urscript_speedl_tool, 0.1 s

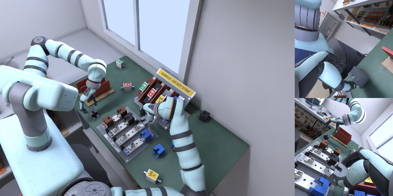R -9 665 454, -18 98 -4, -53 -7 85, 33, tips 13 17 104, 18 62 105, 3 62 105. L -284 728 572, 12 99 -10, 69 -1 72, 45, tips 12 -11 105, 18 -68 105, 4 -68 105. Base. Camera 803, 0 76 66, 100 0 0

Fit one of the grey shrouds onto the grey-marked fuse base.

speedl(in_tool([0.026, 0.107, 0.133, -0.13, 0.01, -0.48]), a=5) # right
rq_move(200) # right
set_thumb([0.000, 0.000, 0.000]) # right
set_index([0.000, 0.000, 0.000]) # right
set_middle([0.000, 0.000, 0.000]) # right
speedl(in_tool([0.000, 0.000, 0.000, 0.00, 0.00, 0.00]), a=5) # left
rq_move(111) # left
set_thumb([0.000, 0.000, 0.000]) # left
set_index([0.000, 0.000, 0.000]) # left
set_middle([0.000, 0.000, 0.000]) # left
set_base([0.000, 0.000, 0.00])
